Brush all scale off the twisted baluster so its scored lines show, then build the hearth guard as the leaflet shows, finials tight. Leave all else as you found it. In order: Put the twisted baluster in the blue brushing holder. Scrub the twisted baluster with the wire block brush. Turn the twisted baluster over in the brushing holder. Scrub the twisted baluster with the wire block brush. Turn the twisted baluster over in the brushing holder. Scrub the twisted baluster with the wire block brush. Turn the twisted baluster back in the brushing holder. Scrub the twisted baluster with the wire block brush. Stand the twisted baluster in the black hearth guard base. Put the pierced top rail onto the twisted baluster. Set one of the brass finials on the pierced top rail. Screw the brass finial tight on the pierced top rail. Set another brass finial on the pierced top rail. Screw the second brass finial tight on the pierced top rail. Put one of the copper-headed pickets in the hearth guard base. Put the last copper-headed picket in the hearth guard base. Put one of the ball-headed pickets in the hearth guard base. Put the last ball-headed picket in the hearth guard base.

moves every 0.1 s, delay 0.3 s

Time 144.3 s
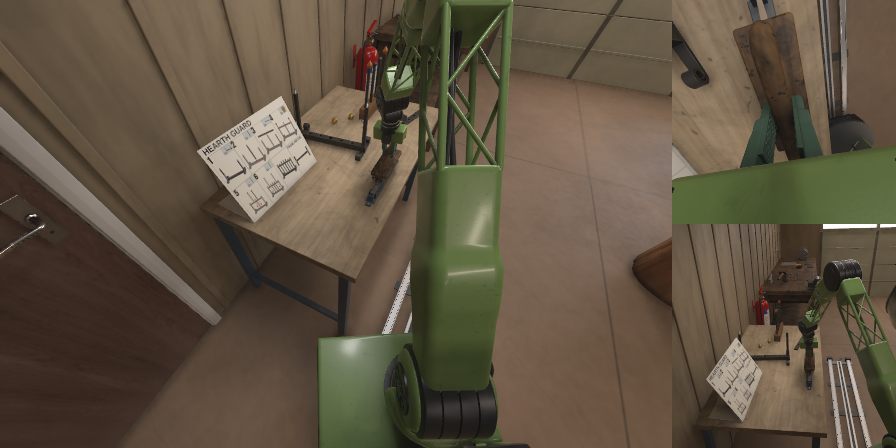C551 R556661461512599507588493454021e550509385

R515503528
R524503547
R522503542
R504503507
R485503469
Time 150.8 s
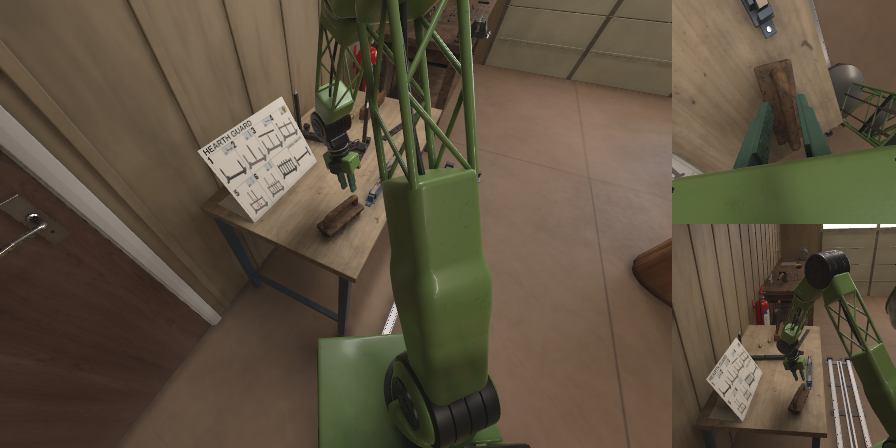C551 R519657413526595485573470438030e519495363

R534518549487497491500
R533518549487497492500
R533519550487498492500
R533519547487498492500
R530520535489498493500
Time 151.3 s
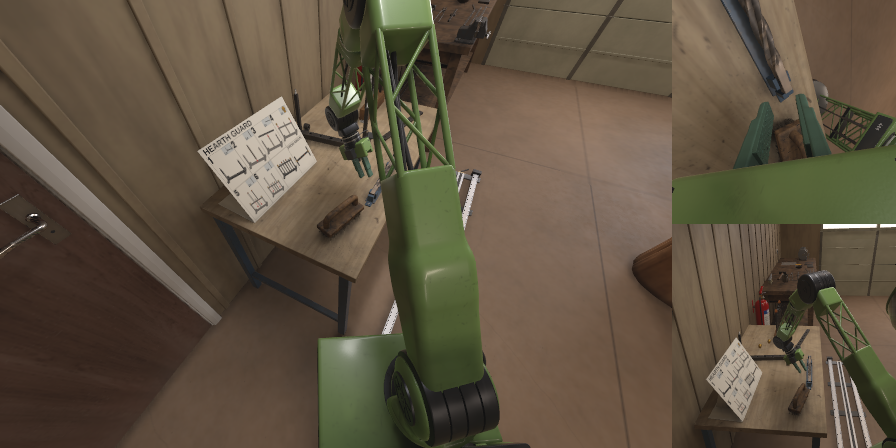C551 R537666440541583463569445453030e524519392

R526519522493498495500
R516512511496499497500
hold
R501501500
hold
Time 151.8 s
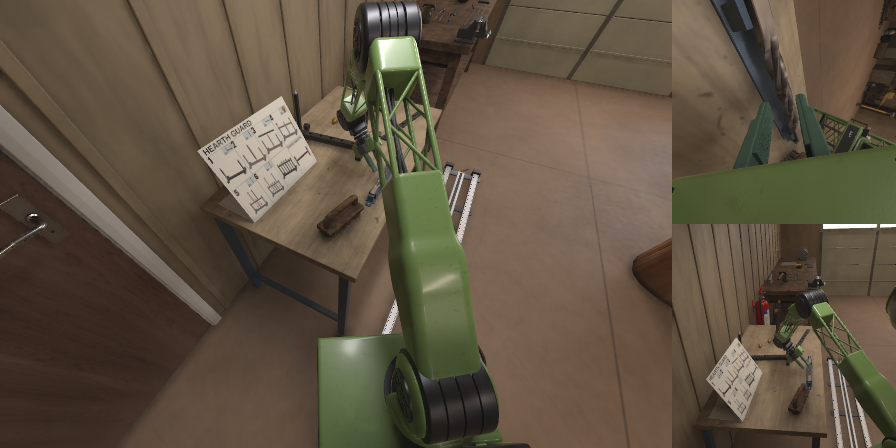C551 R552676459550570449563430467030e531545412

hold
hold
R508510492
R515519486
R513515489
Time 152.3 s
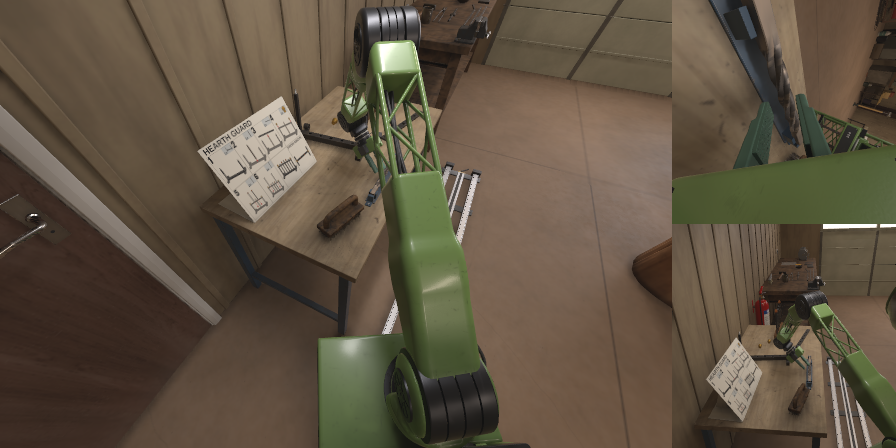C551 R553676459551569449563429467030e531548414

R505506496
hold
R500500500501500500470
hold
hold
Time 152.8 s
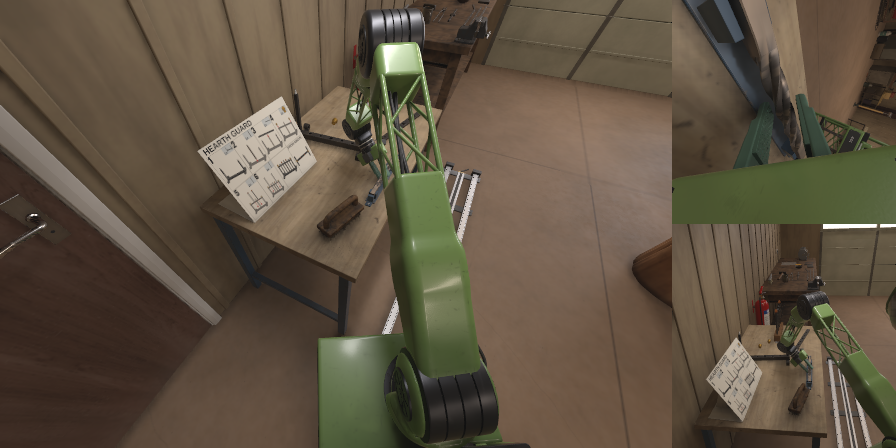C551 R558682455551569449563429467030e534549415

hold
hold
hold
hold
hold
